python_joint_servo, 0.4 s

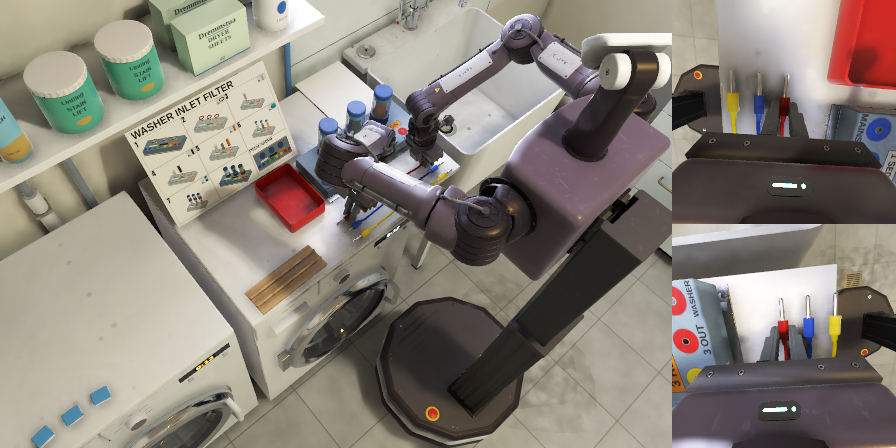R joints 85 14 -126 84 -67 -6 -108, 451 -146 15, 0 -26 -97, -100 1 0, 13. L joints 85 16 -125 84 -67 -7 -110, 452 155 14, 0 26 -97, 100 0 0, 13. Torso joints 851. Base. Camera -102 756 1320, 36 -36 -86, -65 -76 5
right.servo_j([1.484, 0.249, -2.194, 1.459, -1.171, -0.105, -1.884])
right.gripper.move(0.013)
left.servo_j([1.477, 0.282, -2.184, 1.471, -1.172, -0.128, -1.914])
left.gripper.move(0.013)
torso.move(0.851)
base.move(0.000, 0.000, 0.000)

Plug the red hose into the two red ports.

right.servo_j([1.553, 0.356, -2.148, 1.571, -1.169, -0.080, -1.879])
right.gripper.move(0.000)
left.servo_j([1.537, 0.355, -2.126, 1.560, -1.183, -0.091, -1.891])
left.gripper.move(0.000)
